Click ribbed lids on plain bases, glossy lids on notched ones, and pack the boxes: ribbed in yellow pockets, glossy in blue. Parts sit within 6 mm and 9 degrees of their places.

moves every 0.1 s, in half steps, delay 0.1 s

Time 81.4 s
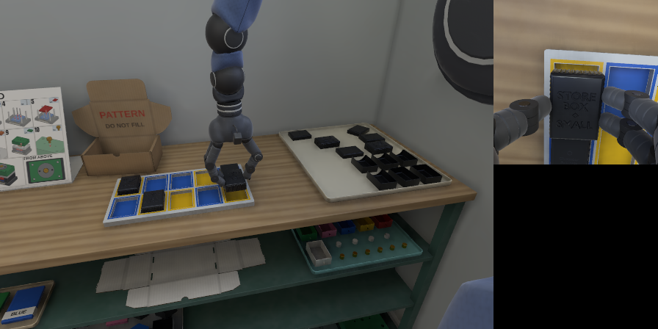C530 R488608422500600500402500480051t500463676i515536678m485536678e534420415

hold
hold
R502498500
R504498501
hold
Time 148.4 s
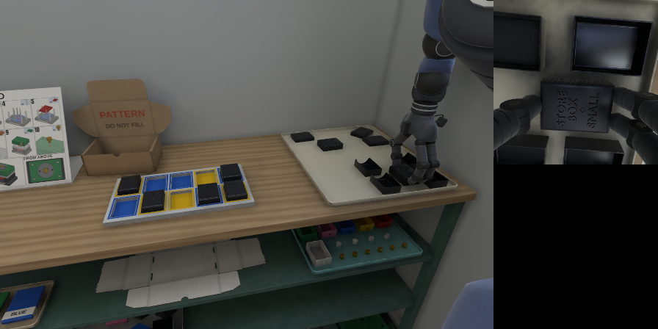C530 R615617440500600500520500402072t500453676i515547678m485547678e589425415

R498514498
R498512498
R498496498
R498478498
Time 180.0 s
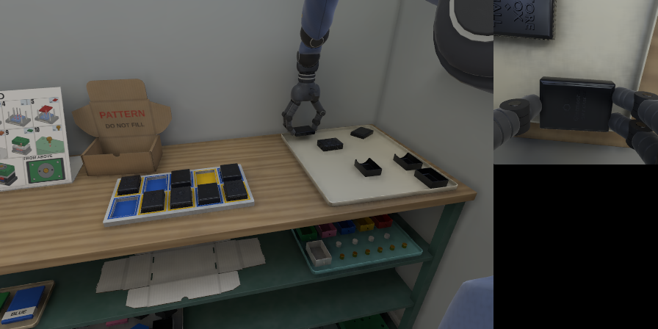C530 R550612515500600500403500474072t500453676i515547678m485547678e548444431

R536466432500450500500
R548478412498440500500
R556490401498436500500
R559496400498436500500
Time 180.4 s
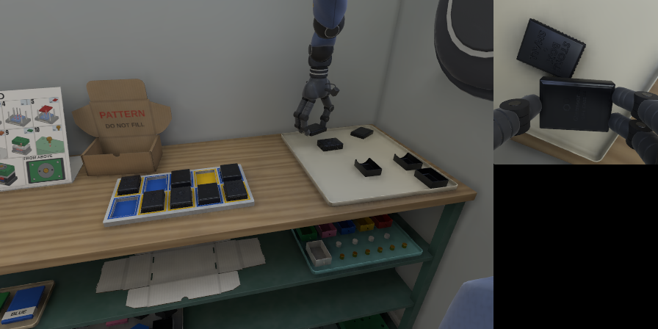C530 R559606499500600500421500439072t500453676i515547678m485547678e543434425

R555502399498436500500
R556504401498436500500
R554508401498434500500
R556510401498434500500e468518506
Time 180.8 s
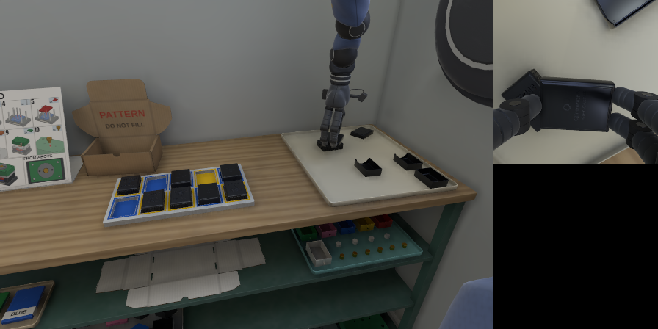C530 R571607478500600500458500409072t500453676i515547678m485547678e536429421

R556510401498436500500e472522509
R553508407500440500500e480526510
R544508421500450502500
R532506441498462502500
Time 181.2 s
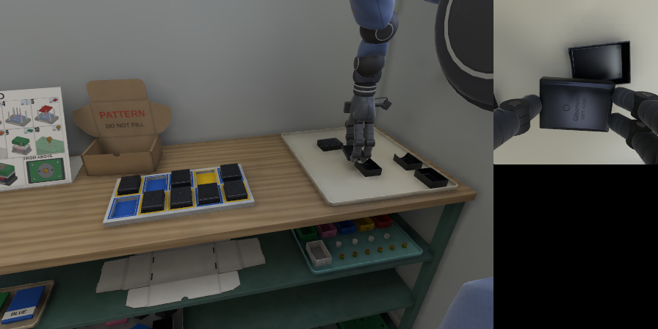C530 R583609458500600501504501400072t500453676i515547678m485547678e530431421

R517502467498480500500
hold
hold
hold
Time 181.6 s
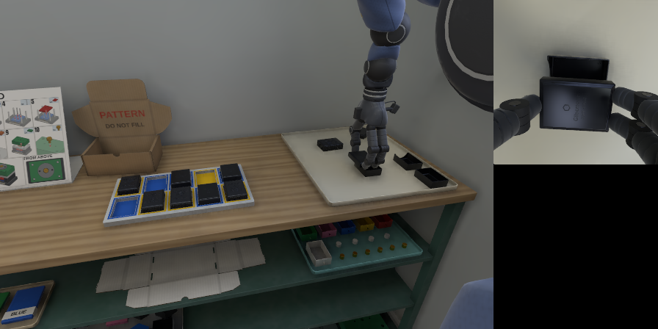C530 R586610452500600500517500401072t500453676i515547678m485547678e529433422

R513500496508500489500
R524504493518500481500
R520504492518500483500
R511504494513500488500
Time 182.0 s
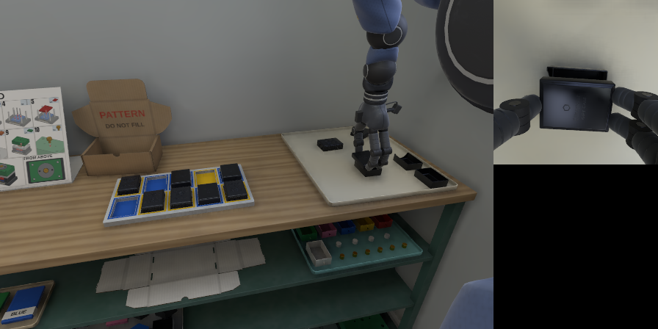C530 R590611452508599508517506402072t500453676i515547678m485547678e526433421

R507508497507500493500
R504510499
R506506499
R512500500500500502500
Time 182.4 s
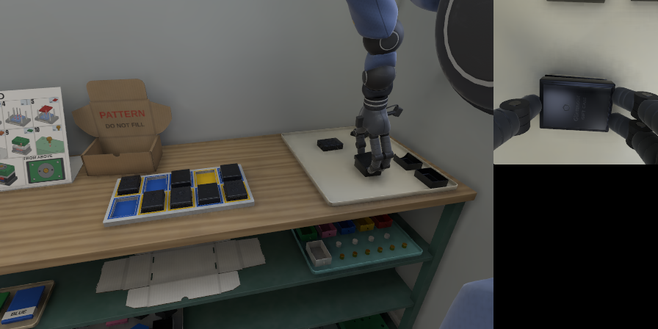C530 R591613452512599512517510402072t500453676i515547678m485547678e524434422

R514500501497500514500
R514502503497498526500
R509502506498498522500
R504500509496498509500
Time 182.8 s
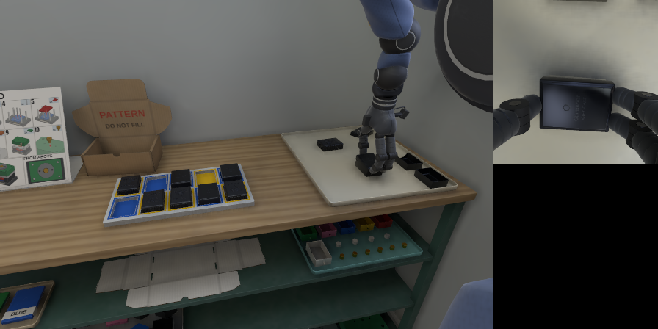C530 R593614452501599510517510402072t500453676i515547678m485547678e530438425

R498502508488500500500
R496504509482500496500
R497502505486500497500
hold
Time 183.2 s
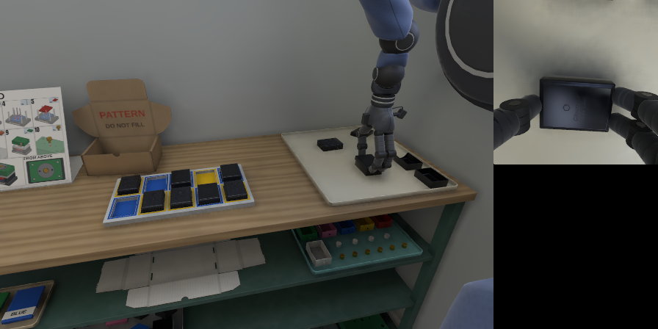C530 R593615455500600501517501401072t500453676i515547678m485547678e531440426

hold
R500506498
R500514498
R500520498
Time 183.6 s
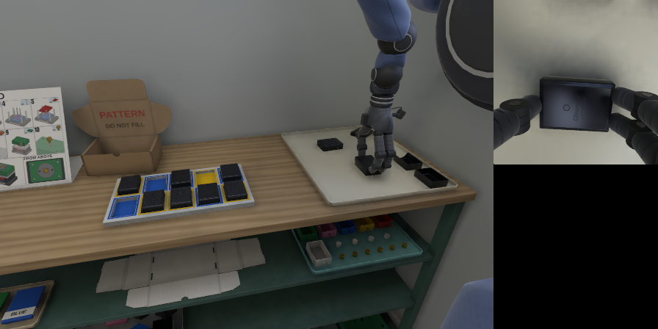C530 R593616455500600500517500401072t500453676i515547678m485547678e531441427

R500518498
R500516498
R500514498
R500498498
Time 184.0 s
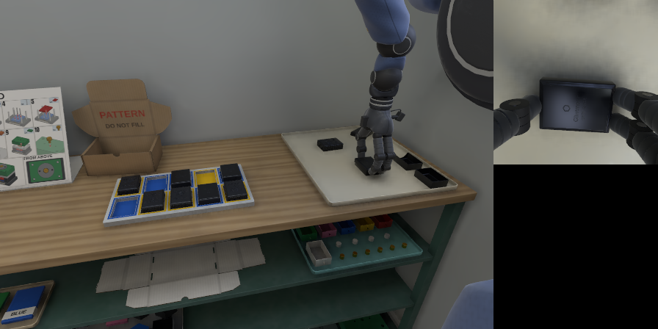C530 R593618455500600500517500401071t500453676i515547678m485547677e531443428

R498480498
R500460498
R499444496
R485448491
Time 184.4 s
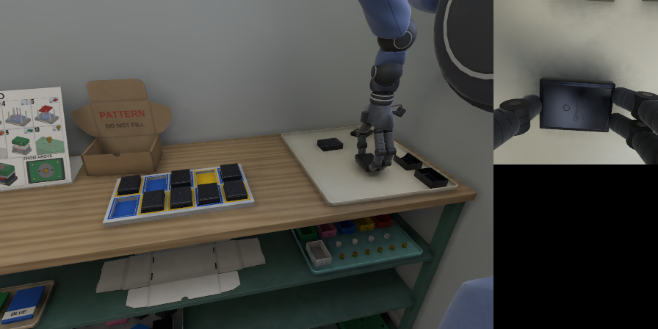C530 R593613455500600500517500401071t500453676i515547678m485547678e531440426

R472464488
R479480492
hold
R500498500
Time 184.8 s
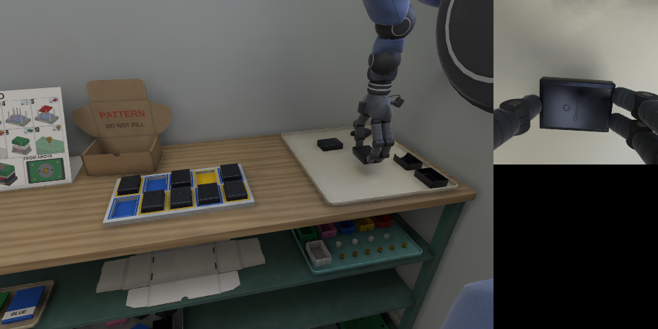C530 R589606453501600500517500401071t500453676i515547678m485547678e528432421

hold
hold
R481494492
R452494486
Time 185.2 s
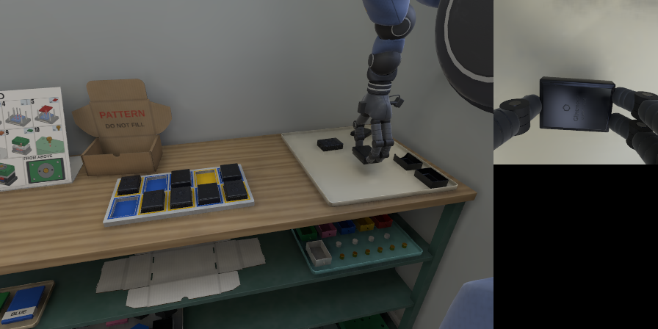C530 R589606453500600500517500401071t500453676i515547678m485547678e528432421

R421492478
R396490469
R380488466
R376488465498498502500
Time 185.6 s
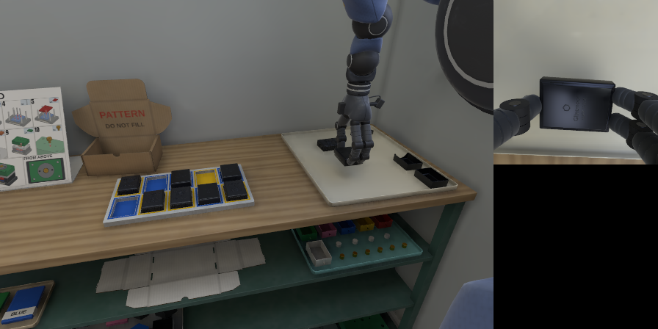C530 R570605449500600500517500401071t500453676i515547678m485547678e523425415

R376490467
R378492466
R378492468e460480467
R378492466
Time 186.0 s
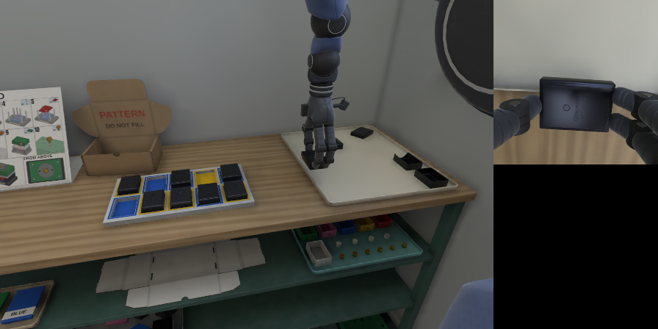C530 R543603442500600499518499402071t500453676i515547678m485547678e515416406

R378494466500498500500
R376496467
R378498466e465496479
R380496466e463500480
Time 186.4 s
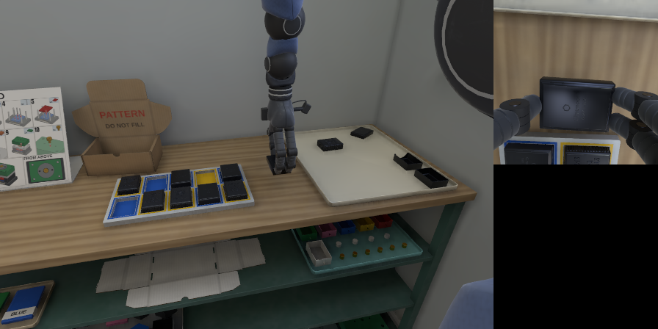C530 R516603435501600500518499402071t500453676i515547678m485547678e507412398

R380498466e464502485
R380498468e466508487
R378500468500498502500e464512489
R380500466e461516490
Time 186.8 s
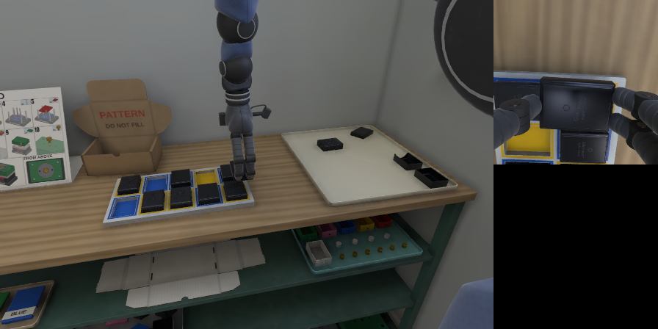C530 R489603428501600500518500402071t500453676i515547678m485547678e498411392

R380502466e477518504
R380504466e497524524
R380504468
R380504468e485536526
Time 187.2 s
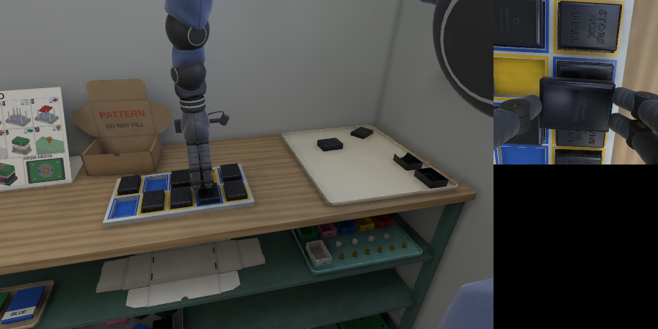C530 R463604420501600499519499402071t500453676i515547678m485547678e493413391

R378506466e484544529
R378506466
R380506466502498502500
R382506466e436544491
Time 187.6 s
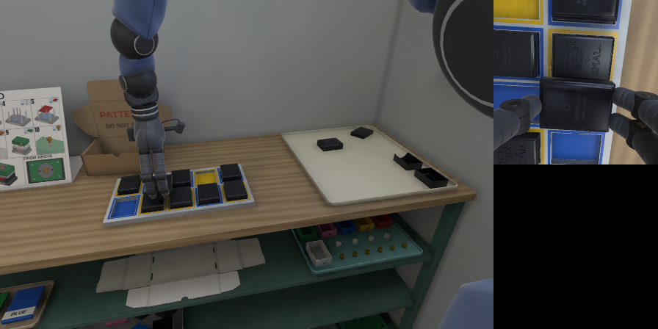C530 R435606413501600499519499402071t500453676i515547678m485547678e488420394

R398506469e439542488
R421504476e451536490
R454500485
R483496495
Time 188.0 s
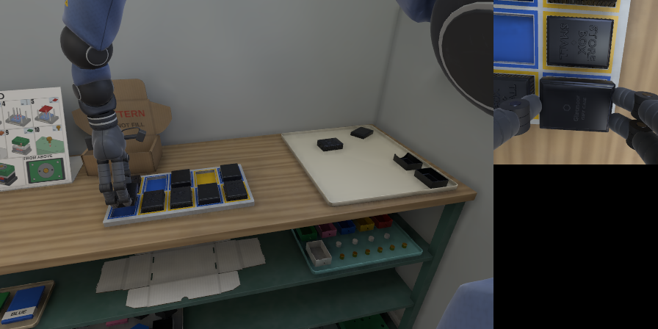C530 R415608408500600500520500402071t500453676i515547678m485547678e477427391

hold
hold
hold
hold
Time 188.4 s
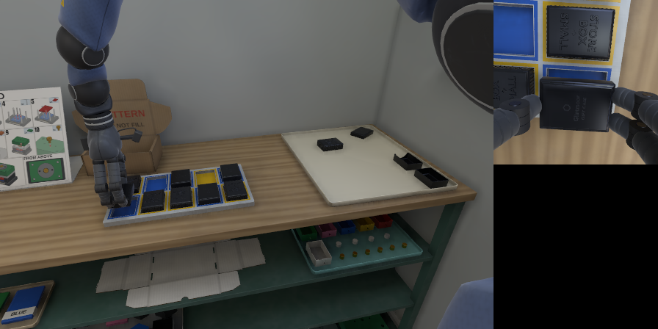C530 R414608408500600500520500402071t500453676i515547678m485547678e476427391

R502498498
R504498499
hold
hold
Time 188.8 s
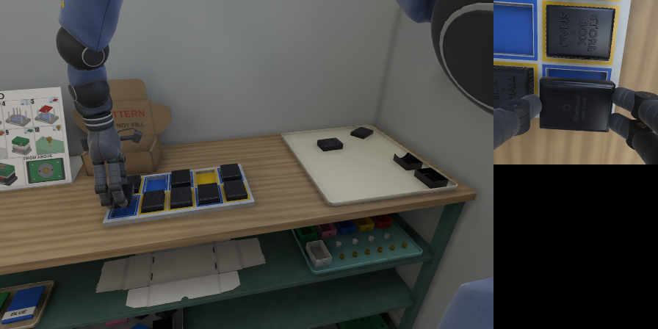C530 R414608408500600500520500402071t500453676i515547678m485547678e476428391

R502498498
R502510498
R504522499
R504528499
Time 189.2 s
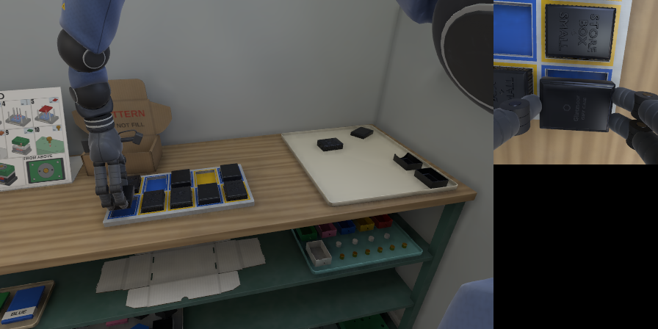C530 R414610408500600500520500402071t500453676i515547678m485547678e475428391

R504526499
R502516498500500500500
R503510496
hold
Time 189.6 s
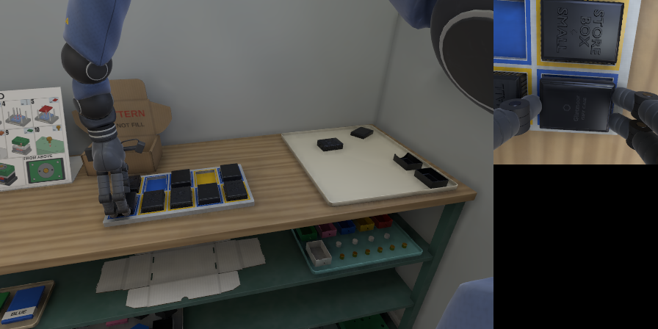C530 R414615408500600500520500402071t500453676i515547678m485547678e473433393

hold
hold
hold
R502498500t500515498i500488499m500488499
Rt500501500i500499500m500499500
